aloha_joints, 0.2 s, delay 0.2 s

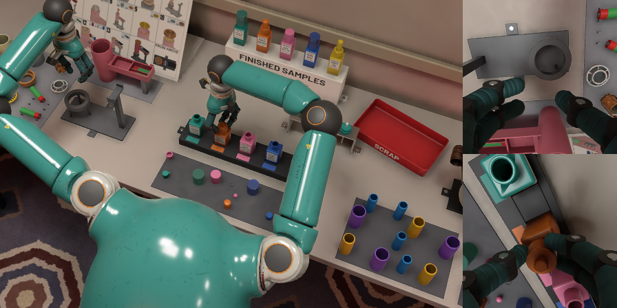R joints 151 35 -98 86 121 -79 101, 485 61 103, -1 0 -100, 90 -43 -1, 17, tips 0 -18 145, 12 12 146, -12 20 146. L joints 150 108 -96 93 -75 108 97, 456 483 183, 0 0 -100, 17 99 0, 28, tips 0 23 146, 12 -22 147, -12 -22 146. Torso joints 283. Base. Camera -477 -301 1520, 52 18 -84, 35 -94 2
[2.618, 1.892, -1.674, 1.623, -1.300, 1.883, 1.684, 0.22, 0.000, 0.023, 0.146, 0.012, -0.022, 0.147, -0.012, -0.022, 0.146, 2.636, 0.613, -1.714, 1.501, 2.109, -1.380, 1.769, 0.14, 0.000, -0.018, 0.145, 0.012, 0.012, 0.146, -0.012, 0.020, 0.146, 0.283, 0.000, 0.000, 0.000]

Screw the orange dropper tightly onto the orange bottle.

[2.617, 1.893, -1.675, 1.624, -1.300, 1.882, 1.684, 0.22, 0.000, 0.023, 0.146, 0.012, -0.022, 0.147, -0.012, -0.022, 0.146, 2.728, 0.593, -1.865, 1.490, 2.233, -1.287, 2.593, 0.02, 0.000, -0.005, 0.140, 0.012, 0.004, 0.143, -0.012, 0.008, 0.143, 0.283, 0.000, 0.000, 0.000]
